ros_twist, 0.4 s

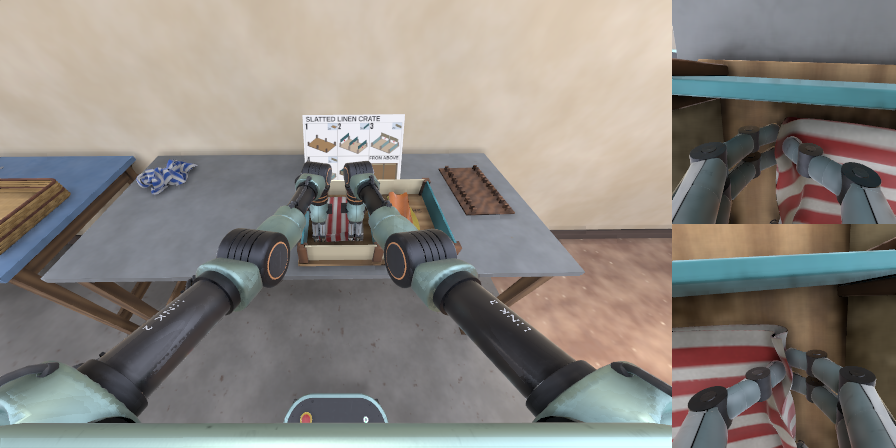R 622 -62 41, -15 0 -99, -99 2 15, 0, tips 0 -7 142, 12 8 145, -12 7 144. L 620 53 40, -15 0 -99, 99 0 -15, 0, tips 0 7 142, 12 -10 146, -12 -9 145. Base. Head 0 48. Camera 131 0 649, 67 0 -74, 0 -100 0

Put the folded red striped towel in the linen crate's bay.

right_twist: {linear: {x: -0.013, y: 0.001, z: -0.001}, angular: {x: -0.02, y: 0.04, z: 0.02}}
right_gripper: {position: 0.021}
right_thumb: {thumb_x: 0.000, thumb_y: -0.089, thumb_z: 0.041}
right_index: {index_x: 0.000, index_y: 0.073, index_z: 0.028}
right_middle: {middle_x: 0.000, middle_y: 0.073, middle_z: 0.027}
left_twist: {linear: {x: -0.008, y: 0.001, z: 0.001}, angular: {x: 0.00, y: 0.06, z: 0.00}}
left_gripper: {position: 0.021}
left_thumb: {thumb_x: 0.000, thumb_y: 0.086, thumb_z: 0.039}
left_index: {index_x: 0.000, index_y: -0.074, index_z: 0.029}
left_middle: {middle_x: 0.000, middle_y: -0.075, middle_z: 0.027}
cmd_vel: {linear: {x: 0.000, y: 0.000}, angular: {z: 0.000}}
head: {pan: 0.00, tilt: 0.00}
